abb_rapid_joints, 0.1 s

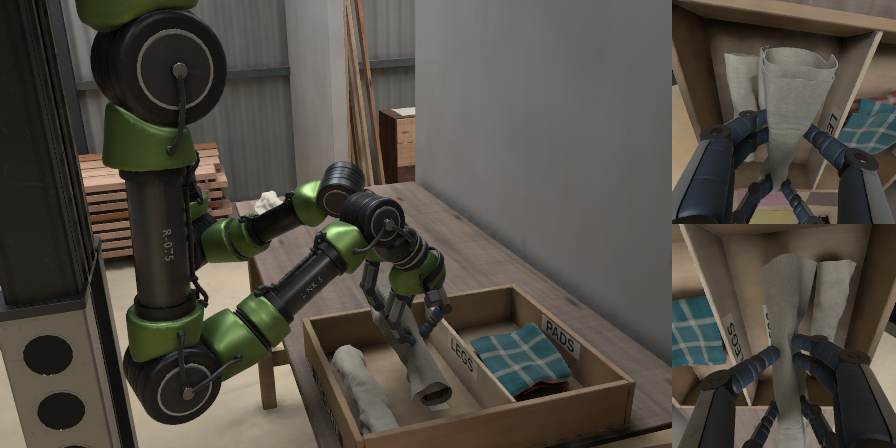R joints -19 -11 130 -8 -76 -162, 431 -108 157, 5 11 -99, -100 -2 -5, 12, tips 0 -13 143, 12 16 145, -12 16 145. L joints -36 -4 123 -20 -80 -145, 428 2 156, 5 -10 -99, 100 1 5, 27, tips 0 26 145, 12 -19 147, -12 -18 147. Torso joints 727. Base. Camera 95 -942 685, 22 91 -35, 97 -26 -4
T_ROB_R: MoveAbsJ [-18.6,-11.3,130.0,-7.6,-75.8,-161.6], vmax, fine, tool0;
T_ROB_R: g_MoveTo 11.8;
T_ROB_R: Set_thumb [0.0,-12.9,142.6];
T_ROB_R: Set_index [11.5,16.4,145.0];
T_ROB_R: Set_middle [-11.5,15.6,145.2];
T_ROB_L: MoveAbsJ [-36.2,-4.2,123.0,-20.4,-80.4,-144.7], vmax, fine, tool0;
T_ROB_L: g_MoveTo 27.2;
T_ROB_L: Set_thumb [0.0,25.7,145.3];
T_ROB_L: Set_index [11.5,-18.7,147.5];
T_ROB_L: Set_middle [-11.5,-18.4,146.9];
Set_torso [727.2];
Set_base [0.0,0.0,0.0];

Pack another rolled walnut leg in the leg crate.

T_ROB_R: MoveAbsJ [-18.4,-11.3,130.0,-7.4,-75.8,-161.8], vmax, fine, tool0;
T_ROB_R: g_MoveTo 0.0;
T_ROB_R: Set_thumb [0.0,-5.9,140.2];
T_ROB_R: Set_index [11.5,10.4,143.0];
T_ROB_R: Set_middle [-11.5,9.6,143.2];
T_ROB_L: MoveAbsJ [-36.3,-4.0,122.9,-20.6,-80.5,-144.5], vmax, fine, tool0;
T_ROB_L: g_MoveTo 9.8;
T_ROB_L: Set_thumb [0.0,11.0,140.9];
T_ROB_L: Set_index [11.5,-4.4,142.5];
T_ROB_L: Set_middle [-11.5,-7.3,142.4];
Set_base [0.0,0.5,0.0];
